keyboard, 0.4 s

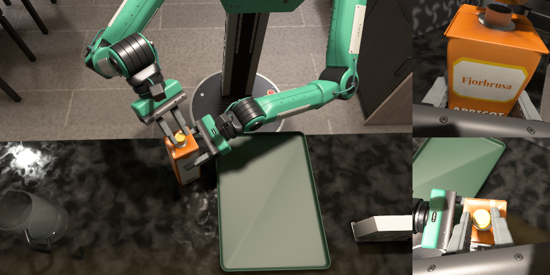R -71 610 320, 40 79 -46, -76 0 -65, 26. L -69 724 318, -85 30 -43, -45 1 89, 68. Camera 867, -1 89 46, 100 1 0

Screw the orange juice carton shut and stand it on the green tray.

R> f5 x26 L> x6
